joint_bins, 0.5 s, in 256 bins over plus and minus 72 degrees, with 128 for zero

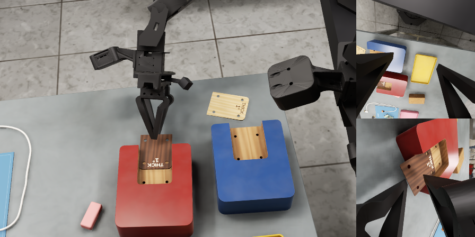R joints 29 44 67 51 50 8, 540 -63 42, 8 73 -68, 7 67 74, 26. L joints 61 15 65 -1 101 62, 269 96 236, 1 0 -100, -3 100 0, 66. Camera 450 473 810, 5 -59 -81, -100 -2 -5

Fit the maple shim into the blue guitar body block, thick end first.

132 131 118 123 130 138 99 128 128 128 128 128 128 255
